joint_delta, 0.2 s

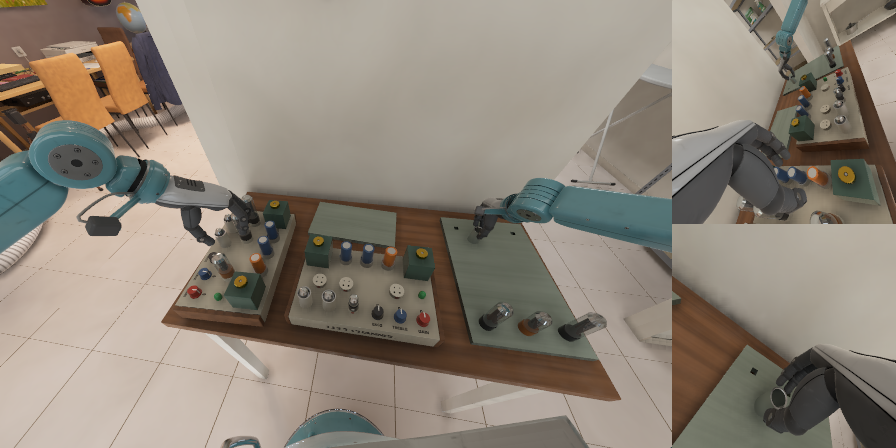R joints 90 69 -107 92 48 -48 70, 538 -467 66, 0 -1 -100, 91 -42 0, 34, tips 15 22 124, 22 71 126, 4 72 125. L joints 70 53 -53 113 88 -73 -11, 460 175 215, 1 1 -100, -43 90 0, 45, tips 15 -17 124, 21 -77 125, 4 -77 125. Torso joints 316. Base. Head -6 47. Camera 145 -9 552, 68 -7 -73, -11 -99 0

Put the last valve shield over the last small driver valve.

R484497500492487518516492t500504500i500494500m500495500 L500500500500500500500501t500500500
